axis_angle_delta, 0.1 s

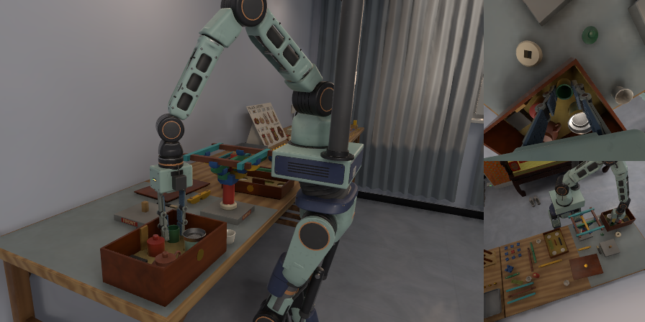R 291 384 855, 0 -1 -100, -38 -92 1, 35. Base. Camera -245 1054 1273, 43 -87 -25, -89 -45 3

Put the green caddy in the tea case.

position: 0.0 -0.1 -0.3; rotation: 0.89 -0.40 0.22 0.1; gripper: 0.0
base: 0.0 0.0 0.0
